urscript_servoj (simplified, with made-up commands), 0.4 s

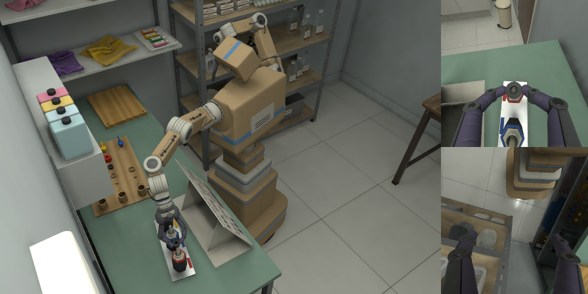R joints 144 18 -97 108 -83 48 90, 314 -146 238, 0 0 -100, 0 100 0, 126, tips 0 -74 146, 0 74 147. L joints 38 131 -119 52 -45 33 -81, -314 789 185, -55 22 -81, 37 93 0, 23, tips 0 19 145, 0 -20 146. Torso joints 348. Base. Camera -976 1237 1400, 50 -53 -68, -73 -68 -1
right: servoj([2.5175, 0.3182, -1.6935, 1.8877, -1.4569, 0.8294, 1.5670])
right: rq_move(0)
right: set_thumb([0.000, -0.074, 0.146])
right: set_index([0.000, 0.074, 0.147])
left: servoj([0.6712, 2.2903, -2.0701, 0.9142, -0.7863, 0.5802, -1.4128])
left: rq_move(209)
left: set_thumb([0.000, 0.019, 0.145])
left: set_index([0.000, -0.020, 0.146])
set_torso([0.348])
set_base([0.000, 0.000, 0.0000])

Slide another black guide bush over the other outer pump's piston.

left: servoj([0.7456, 2.2703, -2.0996, 0.9613, -0.7701, 0.4875, -1.3763])
left: rq_move(239)
left: set_thumb([0.000, 0.004, 0.139])
left: set_index([0.000, 0.002, 0.136])
